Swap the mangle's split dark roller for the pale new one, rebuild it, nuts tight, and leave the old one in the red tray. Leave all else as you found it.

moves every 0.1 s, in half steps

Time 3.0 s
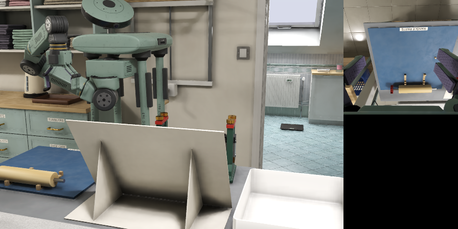C513 R390555629500600500594500466120e342535693

hold
B500502500
B500507500
B500515500
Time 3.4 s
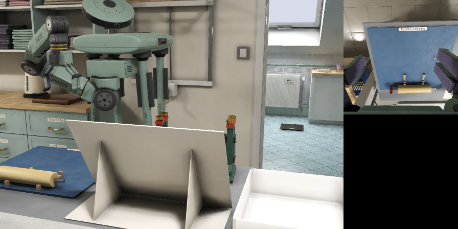C513 R391555628500600500594500466120e343535693

B500522500
B500528500
B500532500
B500535500
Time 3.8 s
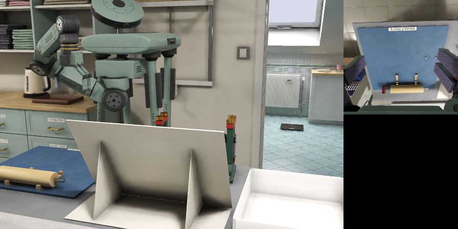C513 R404555624500600500594500466120e354535689

B500538501
B501538501
B501538500
B500536500
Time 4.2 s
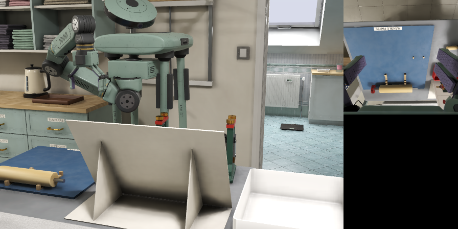C513 R420555617500600500594500466120e370535683

B500533500
B500528500
B500522500
B500514500
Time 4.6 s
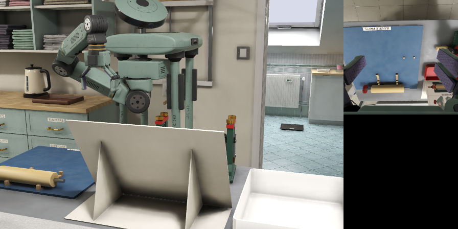C513 R431555613500600500594500466120e382535678

B500507500
hold
hold
R524502484500526500500
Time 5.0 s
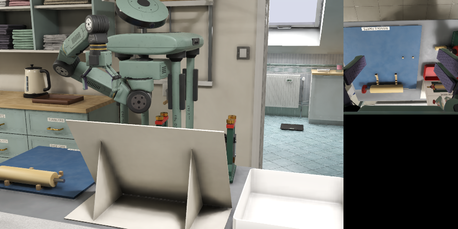C513 R432555613500600500594500466120e384535678

R551504465500554500500
R574506451500572500500e533460448
R583508442500586500500e527486411
R586508437498590499500e528504391
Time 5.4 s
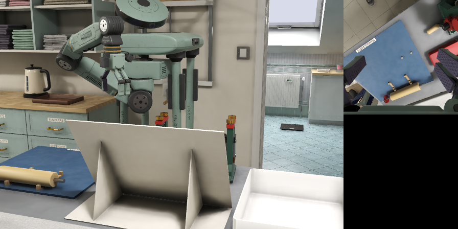C513 R448557602499600501557501418120e390527666

R588504438498592499500e536506393
R590500439498592499500e545508394
R590498439498592499500e553506399
R590496439498592499500e561502406
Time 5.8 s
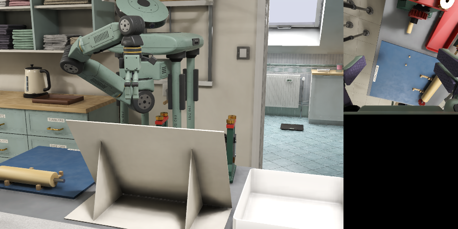C513 R468557589500600501491501400120e401528643

R590492439498592499500e568502413
R589492441498590499500e575502421
R583494442498586499500e577498434
R568494452498572499500e565496453
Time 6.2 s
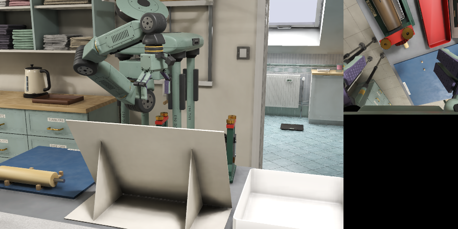C513 R485555577500600501436501423120e417528626

R551494465497554501500e550504462
R528496480498530499500e527508474
R510500492498510499500e506506490
hold
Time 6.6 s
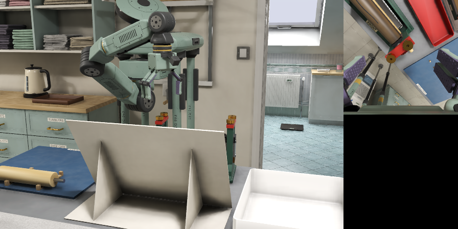C513 R492554572500600500418500442120e424528620

hold
R500502507500538500460
R501506514500578500460e490498508
R500508519500590500460e488510500
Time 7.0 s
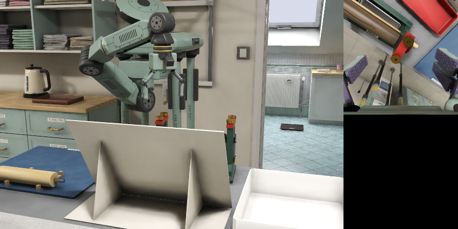C513 R492555575500600500403500476112e423528622

R500510516500594500460e488506505
R501508514500594500460e490508501
R501506517500592500460e490500506
R500508516500592500460e490502506
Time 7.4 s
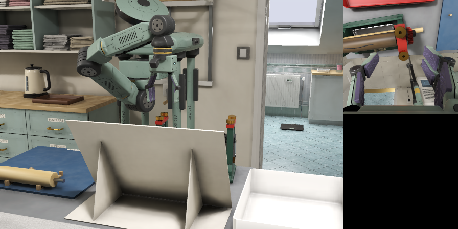C513 R492557578500600500411500546077e421529622

R501510514500590500460e490502506
R501512514501592498468e491504504
R501512514501588498500e490508501
R500518516500574500500e489512498
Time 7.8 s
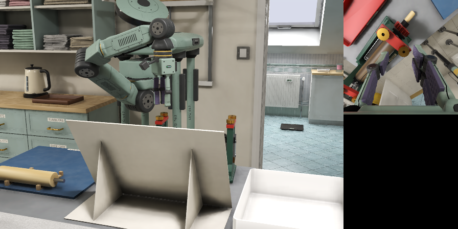C513 R492560582500600499460501592041e419530623

R501522514502552501500e489506503
R501514510500528500500e494498506
R501502503500508500500
hold
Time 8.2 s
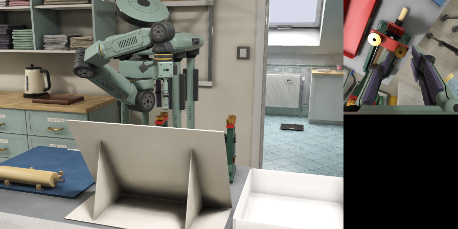C513 R493562583500600500477500597040e417530624

hold
R500524500
R500542500
R498532499
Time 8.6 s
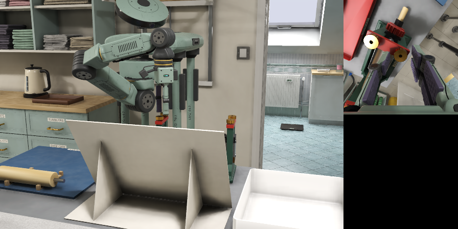C513 R493567583500600500477500597040e416532624

R500516500
hold
hold
R500500500500500500480
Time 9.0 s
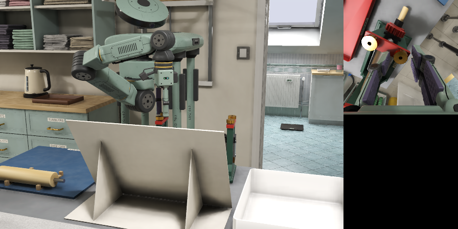C513 R493569583500600500477500597041e416533623

hold
hold
hold
hold
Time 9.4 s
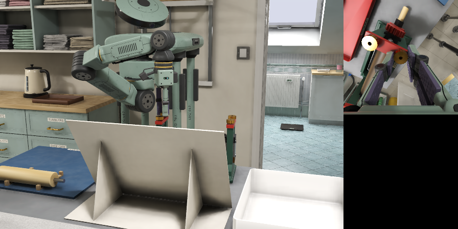C513 R493569583500600500477500597025e416533623

R500500500500500500491
hold
hold
hold
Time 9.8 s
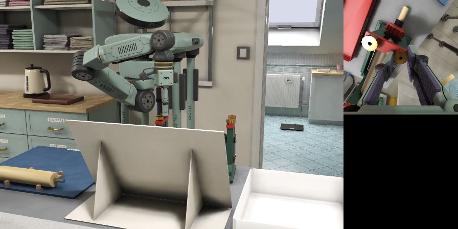C513 R493569583500600500477500597025e416533623

R500500500500500500504
hold
hold
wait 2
R500500500500452500500
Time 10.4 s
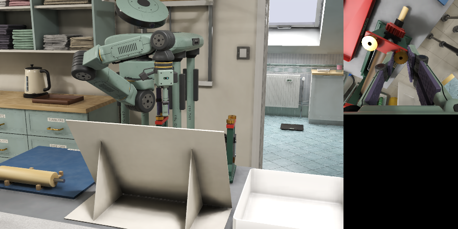C513 R493569583500600500477500597025e416533623

R500500500500402500500e500546469
R500500500500388500500
R500500500500386500500e503532479
R500500500500384500500e503518488
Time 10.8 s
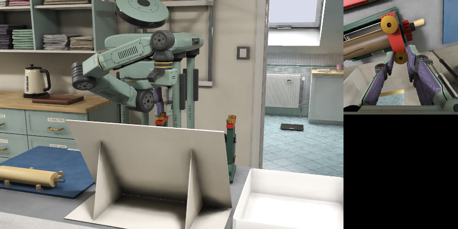C513 R493569583500600500409500542025e416541618

R500500500500384500500e502504497
R500500500500384500500e501496503
R500500500500386500500e500500500
R500500500500386500500e500500500
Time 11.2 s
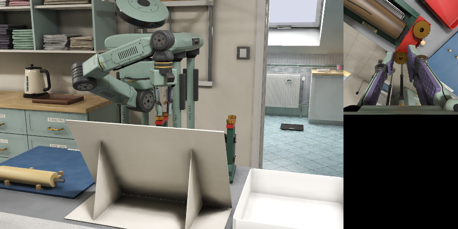C513 R493569583500600500410500457025e416542617

R500500500500386500500e500500500
R500500500500386500500e500500500
R500500500500382500500e500498500
R500500500500386500500e500502500
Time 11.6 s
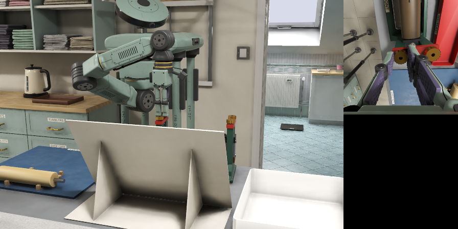C513 R493569583500600500476500403025e416542617

R500500500500386500500e499498502
R500498500500386500500e499498502
R500498500500386500500e499504497
R500498500500384500500e499498502
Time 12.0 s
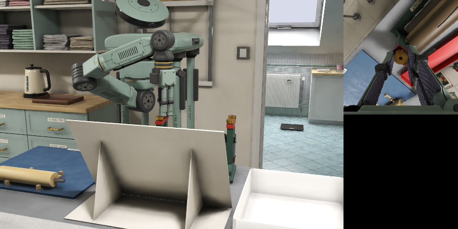C513 R492569583500600500559500419024e416542617

R500498500500384500500e499500502
R500498500500384500500e500502500
R500498500500384500500e498496503
R500498500500386500500e498502499
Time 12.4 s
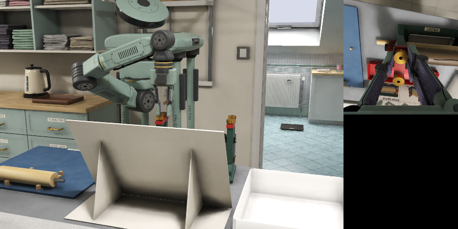C513 R492569583500600500600500494024e416541617

R500498500500386500500e498502499
R500498500500386500500e500510496
R500498500500392500500e501504498
R500498500500436500500
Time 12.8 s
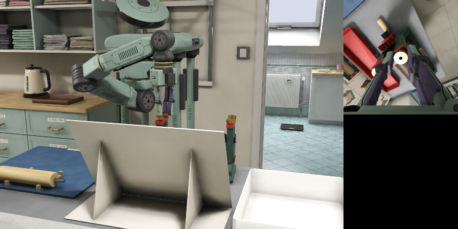C513 R492569583500600500578500563024e416543617

R500498500500476500500
hold
hold
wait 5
R500496500501500498510
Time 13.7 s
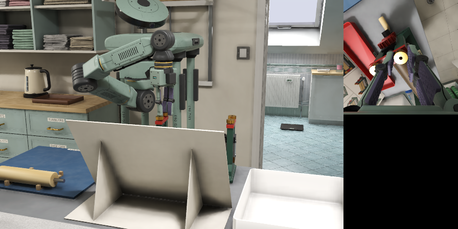C513 R492569583500600500571500571024e416543616

hold
hold
hold
hold
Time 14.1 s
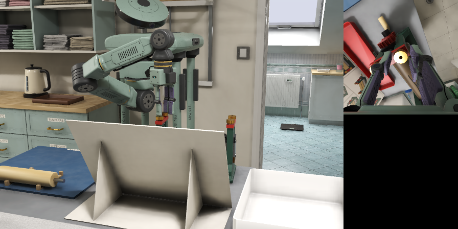C513 R492568583500600500571500571035e416543616

R500502500
R500502500500526500500e498482511
R500500500500572500500
R500498500500604500500
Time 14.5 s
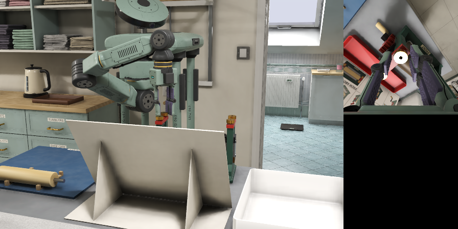C513 R493568583500600500591500541035e416539619

R502500501500614500500
R500500500500612500500e500476516
R500500500500614500500e499498502
R500500500500612500500e500494504
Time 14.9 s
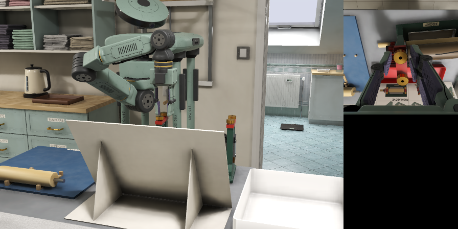C513 R493568583500600500590500457035e416534622

R500500500500614500500e501496503
R500498500500612500500e498502499
R500500500500612500500e499498502
R500500500500612500500e500500500
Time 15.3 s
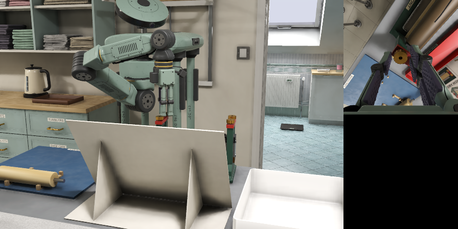C513 R493568583500600500526500403035e416533623

R500500500500612500500e499506497
R500500500500612500500e498502499
R500500500500614500500e499500502
R500500500500612500500e498504499
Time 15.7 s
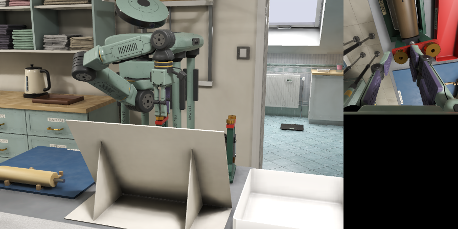C513 R493568583500600500444500417035e416533623

R500500500500612500500e498504499
R500500500500612500500e499498502
R500500500500612500500e499498502
R500500500500614500500e500494504
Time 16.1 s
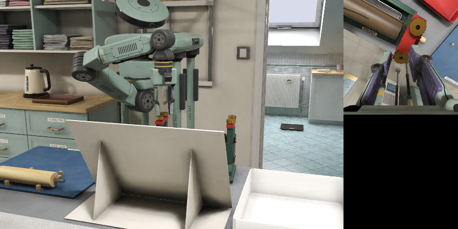C513 R493568583500600500401500489035e416533623

R500500500500612500500e501496503
R500500500500612500500e499504497
R500500500500612500500e499504497
R500500500500614500500e500498500
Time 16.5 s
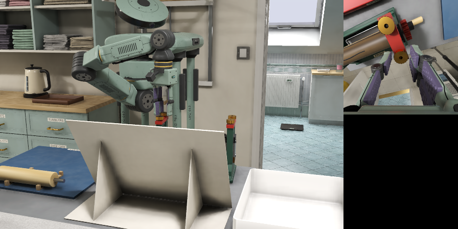C513 R493568583500600500427500568035e416533623

R500500500500614500500e501502498
R500500500500588500488e500500500
R500500500500540500500
hold
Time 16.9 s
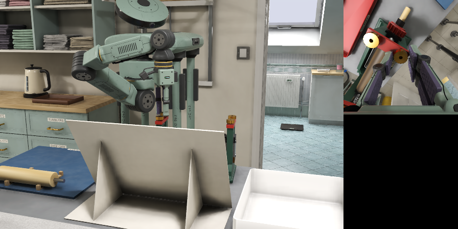C513 R493568583500600500469500595030e416533623

R500500500500500500500
hold
hold
R500500500500474500497
R499500502500428500500
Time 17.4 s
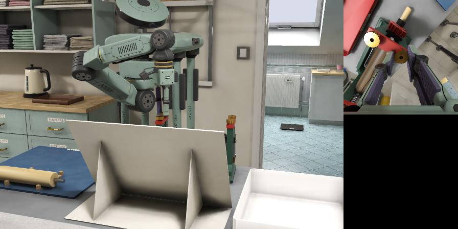C513 R493568583500600500462500593025e416534623

R499500502500396500500e502546469
R500500500500388500500
R500500500500386500500e504522486
R500500500500388500500e502506497
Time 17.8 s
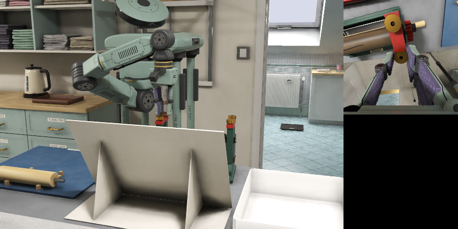C513 R493568583500600500411500545025e416541617

R500500500500388500500e501502498
R498500499500386500500e499496502
R498500499500388500500e500500500
R498500499500388500500e501502498
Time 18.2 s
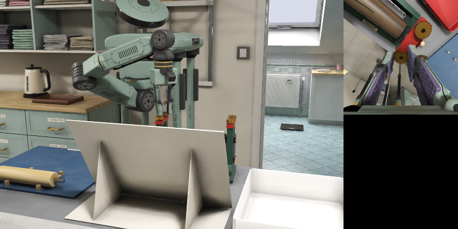C513 R493568583500600500412500453025e416542617

R501500498500384500500e500500500
R501500498498384499500e500500500
R501500498498388499500e499498502
R501500498500386500500e500500500
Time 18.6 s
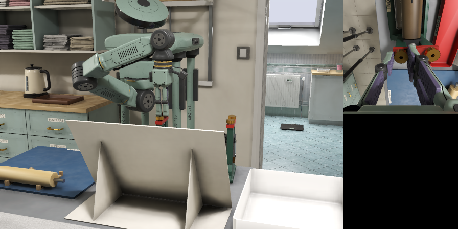C513 R492568583500600500480500402025e416542617

R501500498500388500500e501502498
R501500498498388499500e500494504
R501500498498388499500e500500500
R501500498500388500500e501502498
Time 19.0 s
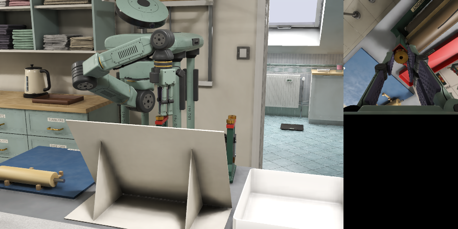C513 R492568583500600500552500415025e416542617

R503500499500386500500e501500498
R503500499500388500500e501502498
R503500499500390500500e501496503
R503500499500386500500e500500500
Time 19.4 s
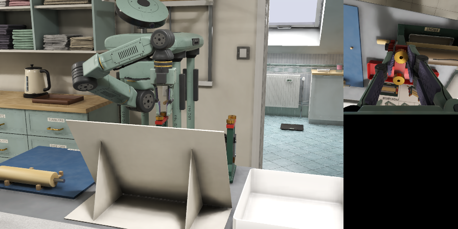C513 R492568583500600500600500495025e416542617

R502500501500386500500e501502498
R502498501500386500500
R502500501500412500500
R502500501501456498500
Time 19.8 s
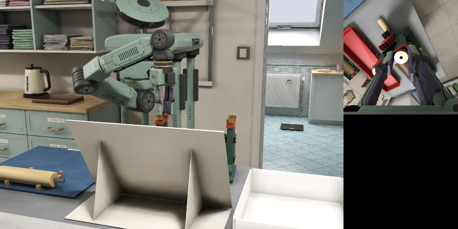C513 R492568583500600500578500563025e417545615

hold
hold
R502500501500500500509
hold
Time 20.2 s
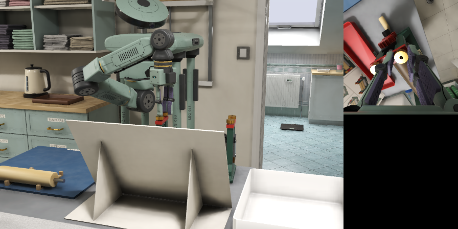C513 R492568583500600500571500571025e417546615

hold
hold
R500500500500508500500
R500500500500548500500
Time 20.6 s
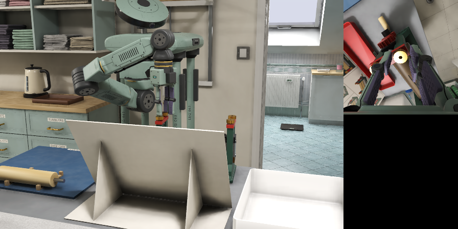C513 R493568583500600500571500570034e417546615

R500500500500592500500e492458525
R500498500500612500500
R499498502500612500500
R500500500501612498500
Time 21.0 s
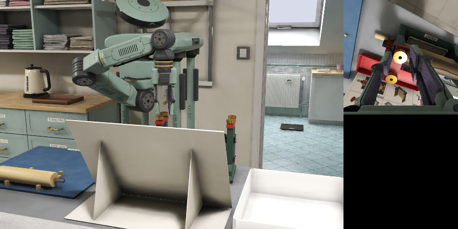C513 R493568583500600500600500498034e416536621

R500500500501610498500e497478517
R500500500500610500500e499500502
R498500499500614500500e500502500
R500500500500612500500e499500502
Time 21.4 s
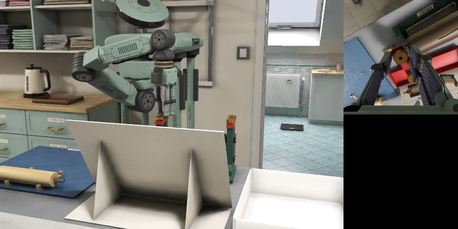C513 R493568583500600500565500424034e416534623

R500500500500614500500e499504497
R500500500500612500500e499496502
R500500500500612500500e500494504
R500500500500614500500e500502500
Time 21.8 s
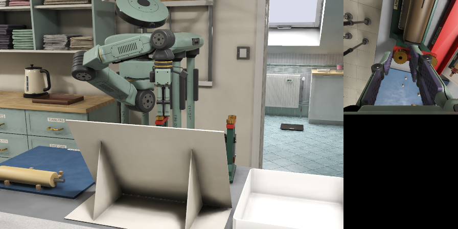C513 R493568583500600500484500401034e416533623

R500500500500612500500e500502500
R500500500500614500500e500498500
R500500500500612500500e499504497
R500500500500612500500e499504497
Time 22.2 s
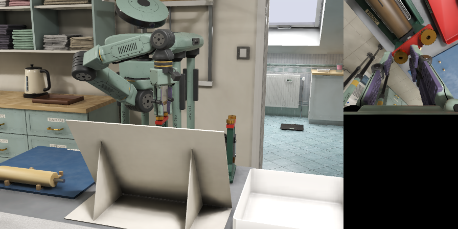C513 R493568583500600500414500449034e416533623

R500500500500610500500e499498502
R500500500500610500500e500500500
R500500500500614500500e500506496
R500500500500612500500e501496503
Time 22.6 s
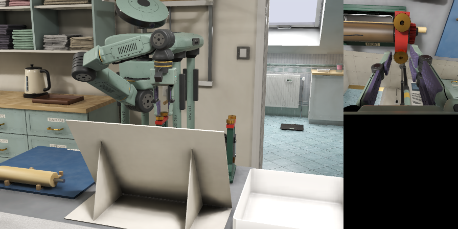C513 R493568583500600500405500532034e416534622

R500502500500612500500e501496503
R500500500500612500500e500500500
R500500500500602500489e500498500
R500500500500566500500
